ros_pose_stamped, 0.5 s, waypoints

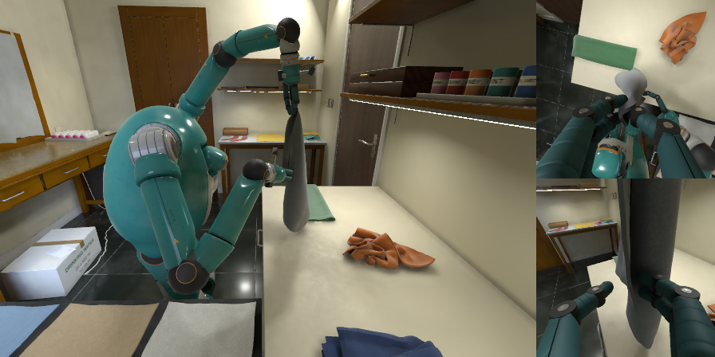R 396 -93 1045, 49 80 -34, 85 -53 0, 33, tips 0 -26 146, 12 25 147, -12 25 147. L 434 -61 1270, 15 14 -98, 7 -99 -14, 0, tips 0 4 145, 12 -5 147, -12 -2 145. Base. Camera 215 -911 1347, 15 92 -36, 99 -15 1
right_pose: {position: {x: 0.3960, y: -0.0930, z: 1.0451}, orientation: {x: -0.715, y: -0.398, z: -0.501, w: 0.280}}
right_gripper: {position: 0.0331}
right_thumb: {thumb_x: 0.0000, thumb_y: -0.0256, thumb_z: 0.1457}
right_index: {index_x: 0.0115, index_y: 0.0247, index_z: 0.1469}
right_middle: {middle_x: -0.0115, middle_y: 0.0246, middle_z: 0.1469}
left_pose: {position: {x: 0.4339, y: -0.0614, z: 1.2701}, orientation: {x: -0.994, y: -0.029, z: -0.079, w: 0.071}}
left_gripper: {position: 0.0000}
left_thumb: {thumb_x: 0.0000, thumb_y: 0.0039, thumb_z: 0.1453}
left_index: {index_x: 0.0115, index_y: -0.0051, index_z: 0.1471}
left_middle: {middle_x: -0.0115, middle_y: -0.0019, middle_z: 0.1454}
base: {forward: 0.0000, left: 0.0000, turn_left: 0.000}

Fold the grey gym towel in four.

right_gripper: {position: 0.0178}
right_thumb: {thumb_x: 0.0000, thumb_y: -0.0178, thumb_z: 0.1456}
right_index: {index_x: 0.0115, index_y: 0.0154, index_z: 0.1470}
right_middle: {middle_x: -0.0115, middle_y: 0.0157, middle_z: 0.1469}
left_pose: {position: {x: 0.4336, y: -0.0612, z: 1.2704}, orientation: {x: -0.994, y: -0.029, z: -0.080, w: 0.070}}
left_thumb: {thumb_x: 0.0000, thumb_y: -0.0239, thumb_z: 0.1266}
left_index: {index_x: 0.0115, index_y: 0.0199, index_z: 0.1327}
left_middle: {middle_x: -0.0115, middle_y: 0.0173, middle_z: 0.1336}
